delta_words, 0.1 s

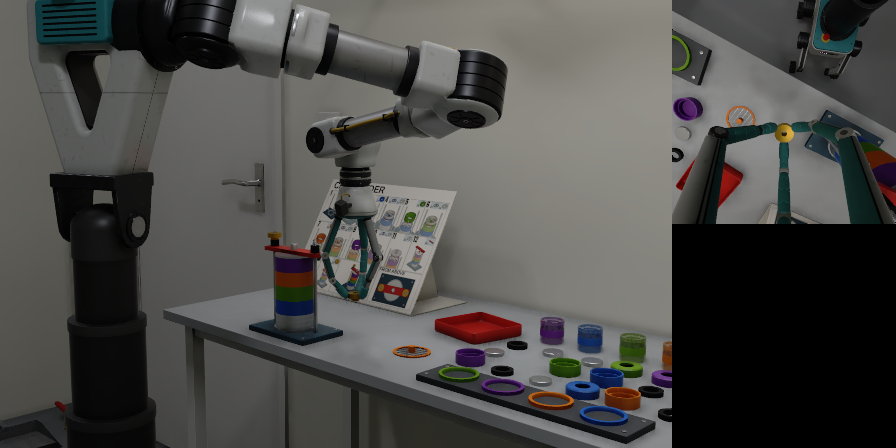R 35 370 1643, 0 100 0, -65 0 76, 24, tips 0 -18 199, 16 10 199, -16 9 199. Base. Camera 1283, 0 14 99, 100 1 0

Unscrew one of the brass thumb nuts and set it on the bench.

R left 1 down 45 tipaway 0 close 15t500510497i485492495m514492495
